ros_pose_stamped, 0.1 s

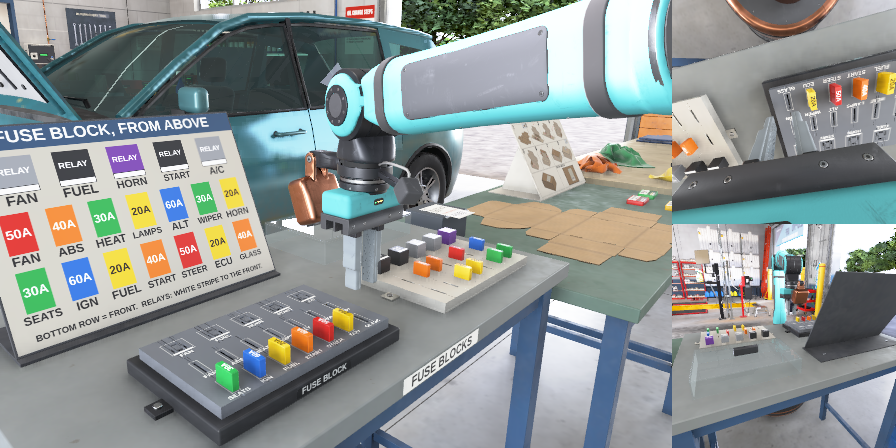R 439 -186 89, 0 0 -100, 19 98 0, 24. Camera 123 389 354, 51 -81 -28, -85 -53 1
pose: {position: {x: 0.4393, y: -0.1862, z: 0.0893}, orientation: {x: 0.093, y: 0.996, z: 0.002, w: 0.000}}
gripper: {position: 0.0236}

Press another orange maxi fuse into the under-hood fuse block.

pose: {position: {x: 0.4399, y: -0.2595, z: 0.0902}, orientation: {x: 0.093, y: 0.996, z: 0.000, w: 0.000}}
